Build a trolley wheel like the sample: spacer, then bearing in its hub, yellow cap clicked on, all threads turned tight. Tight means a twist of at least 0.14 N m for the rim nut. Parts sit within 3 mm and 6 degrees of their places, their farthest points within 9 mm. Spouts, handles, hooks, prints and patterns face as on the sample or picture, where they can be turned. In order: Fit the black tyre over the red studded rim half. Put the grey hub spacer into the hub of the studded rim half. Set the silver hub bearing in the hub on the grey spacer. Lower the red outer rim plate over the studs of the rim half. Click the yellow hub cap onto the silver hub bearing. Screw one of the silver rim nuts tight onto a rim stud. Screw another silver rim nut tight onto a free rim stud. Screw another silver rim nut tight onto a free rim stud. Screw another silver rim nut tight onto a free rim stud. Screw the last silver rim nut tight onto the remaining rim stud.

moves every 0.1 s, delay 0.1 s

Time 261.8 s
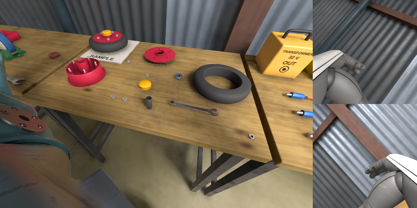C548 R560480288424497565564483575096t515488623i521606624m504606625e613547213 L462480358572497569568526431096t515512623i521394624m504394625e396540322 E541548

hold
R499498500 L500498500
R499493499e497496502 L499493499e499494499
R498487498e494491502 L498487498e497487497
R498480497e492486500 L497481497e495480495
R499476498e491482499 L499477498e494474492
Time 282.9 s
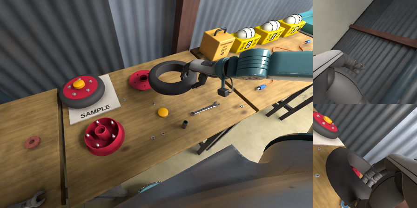C554 R531596347480596520431472566036t514523624i521573625m504574626e623540292 L362480272466497594591526533096t515512623i521394624m504394625e378525178 E475554

R460494477501483503500
R460495476501483503500
R460496476501483504500e483508524
R460497476501483504500e481507525
R461499477501482504500e478508525
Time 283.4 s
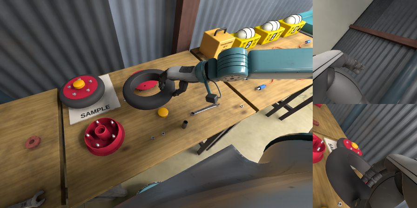C554 R510595335474596512414471542036t514523624i521573625m504574626e615545305 L362480272466497594591526533096t515512623i521394624m504394625e378525178 E475554

R461500476500482505500e476510524
R460500476501483506500e473510524
R460501476501483506500e469509524
R461503476501483506500e468510522
R461504476501483507500e467513519
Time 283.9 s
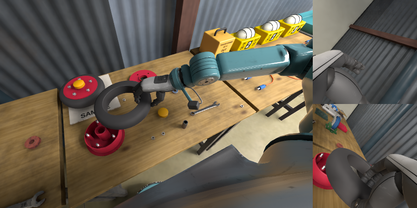C554 R488597322468595502406468514036t514523624i521573625m504574626e600550319 L362480272466497594591526533096t515512623i521394624m504394625e378525178 E475554

R461505476501484507500e465512518
R463506477501486507500e465512515
R467507479501489506500e467513511
R475505484501492505500e475511507
R484503490e484509503
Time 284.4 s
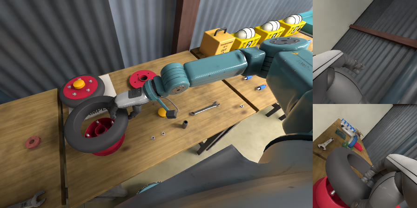C554 R469601310462593495408462490036t514523624i521573625m504574626e581556329 L362480272466497594591526533096t515512623i521394624m504394625e378525178 E475554

R492500495500498504500e494506500
Re500503499
hold
hold
R501496500500501504500
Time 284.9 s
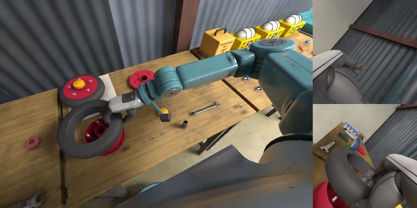C554 R466602308462592494409461487036t514523624i521573625m504574626e576557330 L362479272466497594591526533096t515512623i521394624m504394625e378525178 E475554

hold
R501497500499500504500
hold
hold
R500497500500500504500
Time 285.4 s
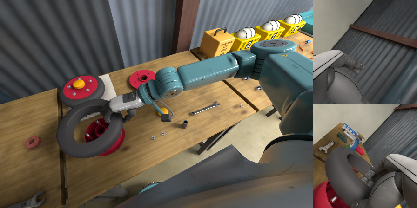C554 R466602309460591494409460488036t514522624i521573625m504574626e577558330 L362479272466497594591526533096t515512623i521394624m504394625e378525178 E475554

hold
hold
Rt510554469
R502501500
R503508501
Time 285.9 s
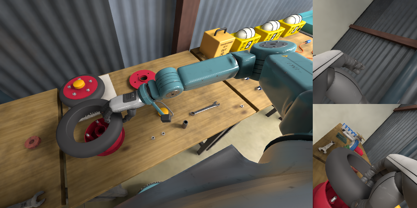C554 R466602309459591494410459487036t515522624i521573625m504574626e577558330 L362479272466497594591526533096t515512623i521394624m504394625e378525178 E475554

R505514503499500503500
R506517504
R505517504
R504517502499500503500
R503512501
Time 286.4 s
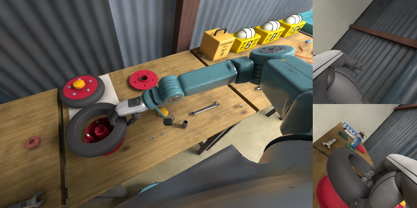C554 R468611310459591493410458488036t517522624i521573625m504573626e578561329 L362479272466497594591526533096t515512623i521394624m504394625e378525178 E475554

R502508500
R501504500
R500500500
Rt505554469
hold
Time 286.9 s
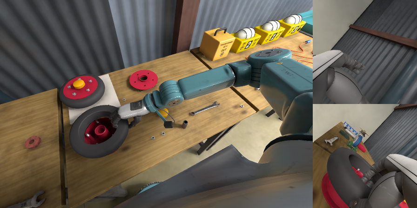C554 R468615310459591493410458488036t517522624i521573625m504573626e579563328 L362479272466497594591526533096t515512623i521394624m504394625e378525178 E475554

hold
hold
hold
R500496500
hold
hold
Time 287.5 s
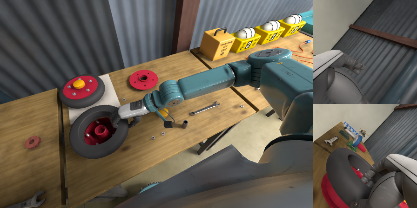C554 R468615311459591493410458488036t516522624i521572625m504573626e578563328 L362479272466497594591526533096t515512623i521394624m504394625e378525178 E475554

hold
hold
R501499499
R501501499
R501503500
R500503500
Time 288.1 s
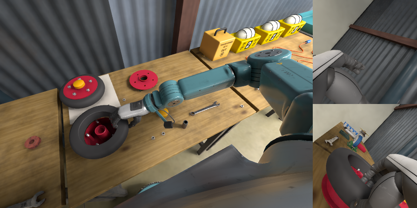C554 R468616310459591493410458488036t516522624i521572625m504573626e578564328 L362479272466497594591526533096t515512623i521394624m504394625e378525178 E475554

R500503499
R501503499
R500504500
R500505500
R500506500
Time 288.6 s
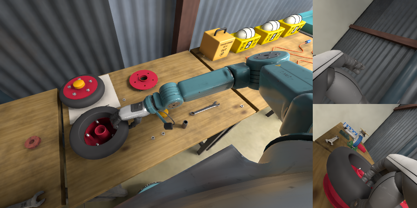C554 R468618310458590493411457488035t516522624i521572625m504573626e578565327 L362479272466497594591526533096t515512623i521394624m504394625e378525178 E475554

R500507500
R500507500
R500507500500500501500
R500506500
hold
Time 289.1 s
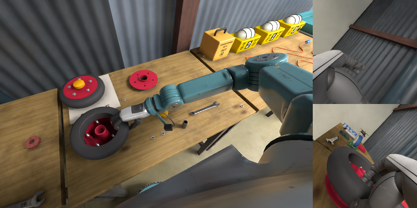C554 R468620310456590493411456488035t515522624i521572625m504572625e578566327 L362479272466497594591526533096t515512623i521394624m504394625e378525178 E475554

hold
hold
R500498500500500503500
hold
hold
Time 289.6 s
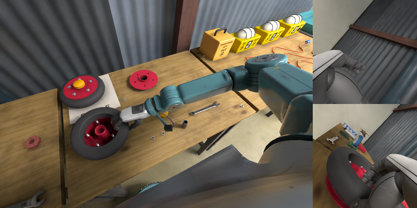C554 R468620310456589493411455488035t515522624i521572625m504573625e579567327 L362479272466497594591526533096t515512623i521394624m504394625e378525178 E475554

hold
R501498500500500503500
hold
hold
hold
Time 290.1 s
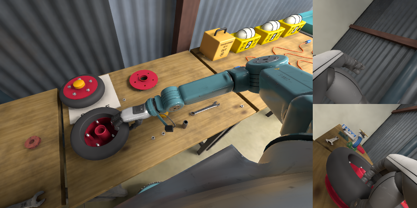C554 R468620310454589493412454488035t515522624i521572625m504573625e579567326 L362479272466497594591526533096t515512623i521394624m504394625e378525178 E475554

R500500500500500499500t503542483i499472490m500484494
Rt500513497i500492498m500495498
Rt500499500i500501500m500501500
Rt501499500i501501500m500501500
Rt501499500i500502500m500502500
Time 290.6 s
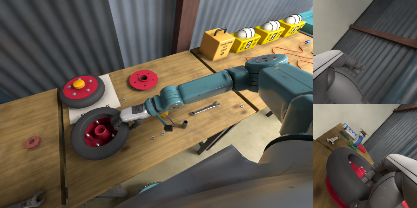C554 R468620310456589493411455487040t515520624i520574625m504574626e579567327 L362479272466497594591526533096t515512623i521394624m504394625e378525178 E475554

Rt500499500i500501500m500502500
Rt500494500i500505500m500505500
Rt500488499i500511499m500511499
Rt500486499i501517499m500515499
Rt500491500i500511500m500509500
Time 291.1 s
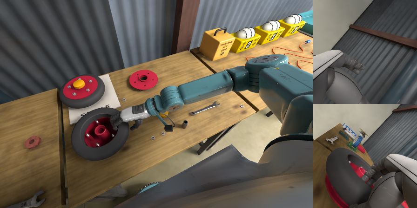C554 R468620310455589493412455488056t515512624i521582625m504583625e579567327 L362479272466497594591526533096t515512623i521394624m504394625e378525178 E475554

Rt500497500i500503500m500502500
Rt500501501i500496500m500497500
R500499500500500499500t500497500i500501500m500502500
R503495501500500497500t500490500i500508500m500509500
R506488502500500496500t500485500i500511501m500515500
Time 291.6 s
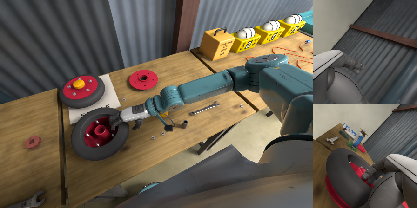C554 R469620310456590493411456488070t515505624i521589625m504589625e579567327 L362479272466497594591526533096t515512623i521394624m504394625e378525178 E475554

R511477503500500495500t500487500i500512500m500513500
R510470502501500493500t500492499i500508499
R494472498502500489500
R475481495503500484500
R458491492503500481500
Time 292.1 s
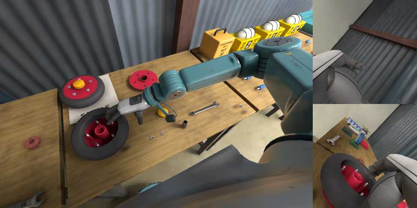C554 R470608311469595495406469487096t515490624i521604625m504604626e578556330 L362479272466497594591526533096t515512623i521394624m504394625e378525178 E475554

R450498491503500481500
R450501490503500484500e424485504
R457502491503500488500e436487497
R467502493502500492500
R477501495501500496500
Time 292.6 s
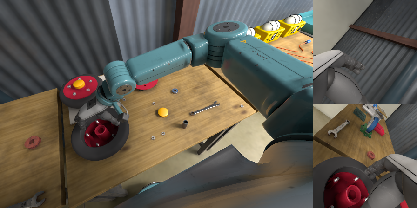C554 R448608306498600499401498486096t515489623i521604625m504604625e543549334 L362479272466497594591526534096t515512623i521394624m504394625e378525178 E475554

R488500498
hold
hold
R500500500500500500500
R500500500
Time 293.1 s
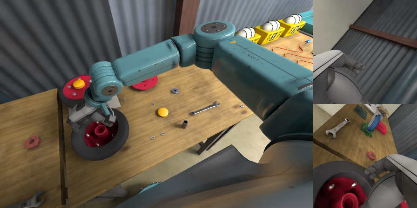C554 R443608306500600500401500486096t515489623i521604625m504604625e535549333 L362479272466497594591526533096t515512623i521394624m504394625e378525178 E475554

hold
Rt500499500i500502500m500501500
Rt500492497i500510496m500506497
Rt500483491i500518490m500515492
Rt498479486i500520486m500521486
Rt500482486i500520485m500518488
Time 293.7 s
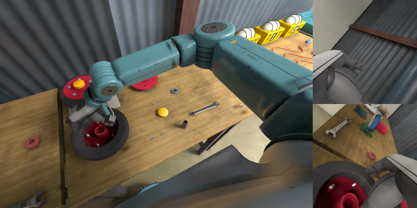C554 R444608306500600500401500486096t515482621i521611622m504610623e535549333 L362479272466497594591526533096t515512623i521394624m504394625e378525178 E475554

Rt499489490i500514487m500513489
Rt499495495i500505494
Rt500498498m500504497
Rt501499499
R500506500
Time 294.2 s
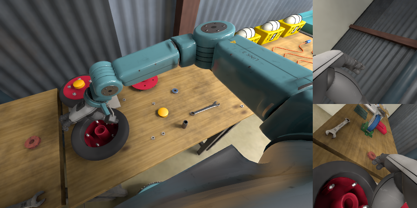C554 R444608306500600500401500486096t514464607i521630607m504630608e535549333 L362479272466497594591526533096t515512623i521394624m504394625e378525178 E475554

R500515500
R500521500
R500521500
R500518500
R500515500
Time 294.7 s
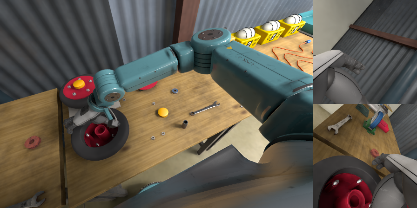C554 R444615306500600500401500486096t515464606i521629607m504631608e535553332 L362479272466497594591526533096t515512623i521394624m504394625e378525178 E475554

R500513499
R500513499
R500514500
R500514500m501498501
R501514500t500501500e498504498
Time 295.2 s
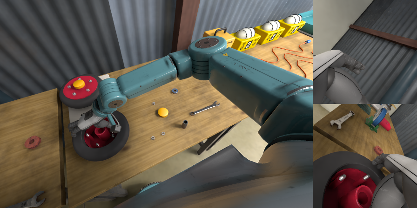C554 R443622306499600500401499486096t515463606i521629607m504632607e534557331 L362479272466497594591526533096t515512623i521394624m504394625e378525178 E475554

R501514500
R500510500m500497502
hold
hold
R501502500t500501501
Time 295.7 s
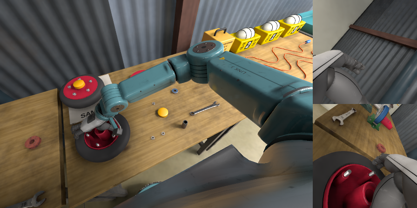C554 R443627306499600500401499486096t515463605i521630607m504632607e534560330 L362480272466497594591526533096t515512623i521394624m504394625e378525179 E475554

R501494500t500501502m500496502
R501484500
R500472500
R500466500m500501500
R500469500t500499499m500502499
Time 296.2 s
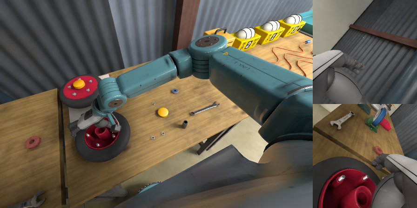C554 R443619306500600500401500486096t515464607i521630607m504628609e535556331 L362480272466497594591526533096t515512623i521394624m504394625e378525178 E475554

R500477500
R500488501
hold
hold
R500500500
hold
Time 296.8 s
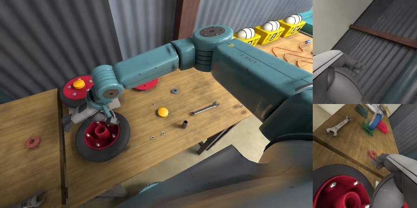C554 R444611306500600500401500486096t515463606i521630607m504630608e535551332 L362480272466497594591526533096t515512623i521394624m504394625e378525178 E475554

hold
hold
R500501500
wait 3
Rt500501501i500499501m500499501
Rt500505505i498494506m500485506
Rt502512511i496486512m500442502
Rt502519514i495479514m501421478
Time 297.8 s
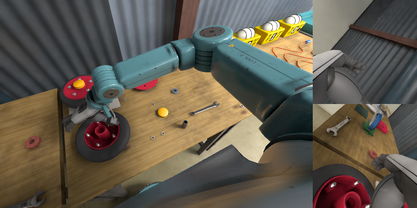C554 R444611306500600500401500486096t515466609i520627610m504622612e535551332 L362480272466497594591526533096t515512623i521394624m504394625e378525178 E475554

Rt501520512i496481511m502433462
Rt501514507m502467466
Rt499507503
Rm501498494
Rm500499496
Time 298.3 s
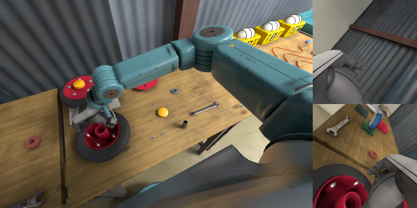C554 R444611306500600500401500486073t516487623i515606623m506544578e535551332 L362480272466497594591526533096t515512623i521394624m504394625e378525178 E475554

hold
hold
hold
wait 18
R511501502t500507502i500492502e509497503
R524503504500499500500t500512501i500486502e522497506
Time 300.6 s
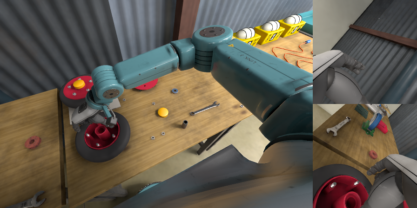C554 R444611306500600500401500486072t516488623i515606623m506544574e535551332 L362480272466497594591526533096t515512623i521394624m504394625e378525178 E475554

R537504506500498500500t500515501i500483497e535498507
R546505507500497500500t500512498i500487493e544499506
R551505507500496500500t499510493i500488486e550498504
R553506507500496500500t500511486i501489486e552498500
R553506508500496499500t500510485i501489490
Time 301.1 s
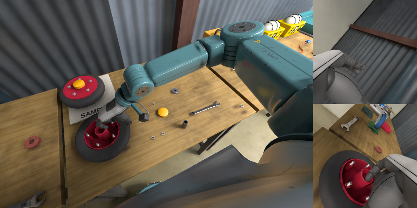C554 R465613309499600500402499481041t515507621i515582615m506544574e554549335 L362479272466497594591526533096t515512623i521394624m504394625e378525178 E475554

R554506508499495499500t501509488i501491495
R553506508499495499500t501511494i500498499
R553506508500495500500i501496499
R553506508500495499500t500507498i501490497m500500499
R553506507500496499500t499498500i500498500m500500501
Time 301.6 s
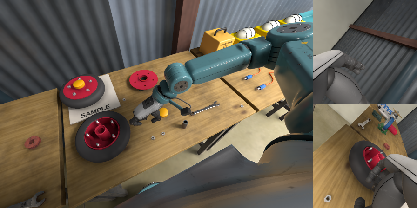C554 R493616313499600500404499473020t517522607i517572608m506544574e582548330 L362479272466497594591526533096t515512623i521394624m504394625e378525178 E475554

R553506508500496499500t500500499m500500501
R552506508500496500500t500501500i500498500m501500500
R548505507500496500500t501502500i500501500m500500499
R543505506i500501500m500500499
R533504505500498499500
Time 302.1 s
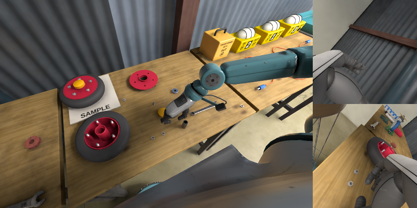C554 R520619316499600500406499467017t517524606i517568607m506544574e606547315 L362479272466497594591526533096t515512623i521394624m504394625e378525178 E475554

R522503504m500500501
R511501502
hold
R500500500
hold
hold
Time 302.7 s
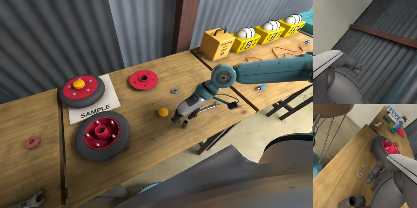C554 R528620318500600500406500466018t517524606i517570607m506544575e613546308 L362479272466497594591526533096t515512623i521394624m504394625e378525178 E475554

R504500502
R508501503
R509501504
R507501503
R504501502
hold
